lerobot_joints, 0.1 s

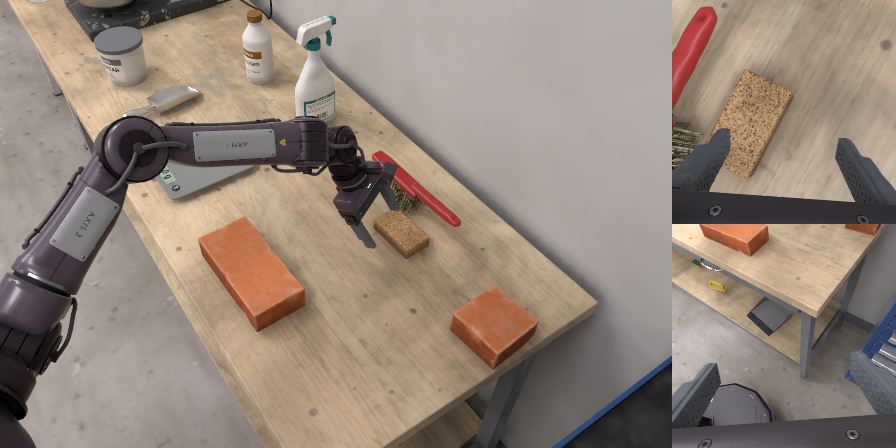R joints 101 63 -58 128 -65 37 -83, 367 -52 275, 7 74 -67, 100 -10 0, 110. L joints -27 121 -15 62 -23 44 -97, 506 705 80, 45 2 -89, -32 -93 -18, 89. Torso joints 668. Camera 591 -121 975, -14 66 -74, 98 20 -1
{"right_j1.pos": 101.2, "right_j2.pos": 63.1, "right_j3.pos": -58.5, "right_j4.pos": 127.9, "right_j5.pos": -64.7, "right_j6.pos": 37.5, "right_j7.pos": -83.4, "right_grip.pos": 100, "left_j1.pos": -26.8, "left_j2.pos": 121.2, "left_j3.pos": -15.5, "left_j4.pos": 61.6, "left_j5.pos": -23.2, "left_j6.pos": 43.8, "left_j7.pos": -97.3, "left_grip.pos": 81, "t1.pos": 668.2}

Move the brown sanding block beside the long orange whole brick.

{"right_j1.pos": 101.2, "right_j2.pos": 63.3, "right_j3.pos": -58.4, "right_j4.pos": 128.0, "right_j5.pos": -64.7, "right_j6.pos": 37.6, "right_j7.pos": -83.4, "right_grip.pos": 100, "left_j1.pos": -41.1, "left_j2.pos": 121.4, "left_j3.pos": -6.1, "left_j4.pos": 52.4, "left_j5.pos": -19.5, "left_j6.pos": 42.7, "left_j7.pos": -91.7, "left_grip.pos": 81, "t1.pos": 668.3}
